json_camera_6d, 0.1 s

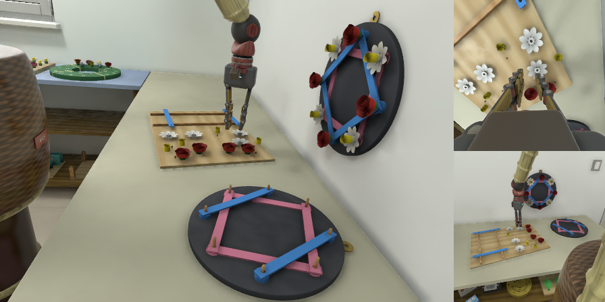R 26 -91 903, -10 91 41, 97 17 -16, 27. Base. Camera 1161, 10 -90 -42
{"arm": {"position": [0.026, -0.091, 0.903], "rotation": [0.214, -0.386, 0.897, 0.972, 0.175, -0.157], "gripper": 0.027}, "base": [0.000, 0.000, 0.000]}

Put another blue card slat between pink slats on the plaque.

{"arm": {"position": [0.026, -0.115, 0.954], "rotation": [0.095, -0.413, 0.906, 0.990, 0.130, -0.045], "gripper": 0.027}, "base": [0.000, 0.000, 0.000]}
